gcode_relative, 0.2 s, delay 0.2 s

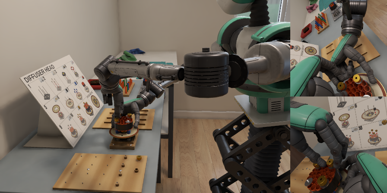R 526 91 879, 2 86 -50, 100 -2 1, 47, tips 17 5 125, 15 89 126, 6 44 74, -10 40 66, -21 39 59. L 546 96 928, 0 2 -100, -11 99 2, 19, tips 16 -30 124, 24 -65 125, 6 -64 125, -10 -42 59, -22 -40 53. Base. Camera 375 928 1296, 8 -94 -34, -100 -8 -2

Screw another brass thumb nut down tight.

T1 G91 G1 X0.0 Y0.0 Z0.0 A0.0 B0.0 C0.0 S47.6
T2 G91 G1 X0.1 Y0.0 Z0.4 A0.0 B-0.3 C16.4 S20.6
T2 M100 (middle) 1.0 -0.8 0.0
T2 M100 (ring) 0.0 -0.1 1.2
T2 M100 (little) -0.5 -0.1 1.3
